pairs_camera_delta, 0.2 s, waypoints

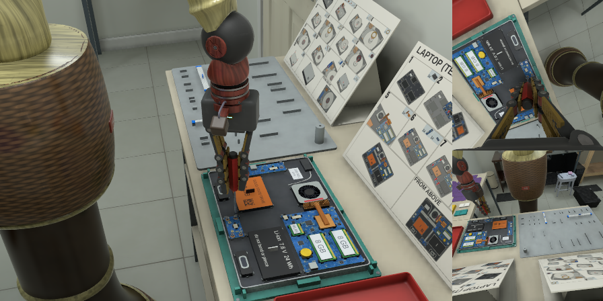R 15 54 938, 5 82 56, -98 -7 17, 16. Camera 1539, -5 -83 -56

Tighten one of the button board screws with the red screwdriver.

position x=+0 y=+4 z=+4 rotation rx=+0.0 ry=+0.5 rz=+0.3 grip=-16
